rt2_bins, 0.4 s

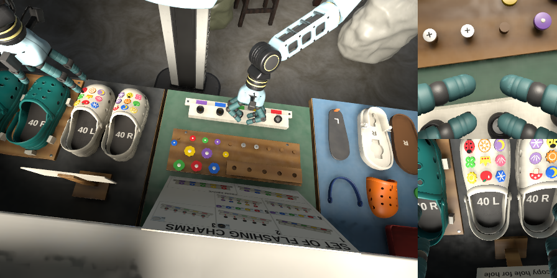R 464 -211 240, 0 0 -100, 0 100 0, 112, tips 19 -66 131, 19 66 131, -19 66 131, -19 -66 131. L 399 296 51, 47 -4 -88, -9 -100 0, 17, tips 19 17 109, 19 -16 109, -19 -17 109, -19 17 109. Base. Camera 735 189 710, -36 0 -93, -15 99 6

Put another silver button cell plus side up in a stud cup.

0 128 128 128 128 128 128 0 128 128 128 128 128 128 128 128 128 128 128 128 180 164 122 131 147 147 216 128 128 128 128 128 128 128 128 128 128 128 128 128 128 128
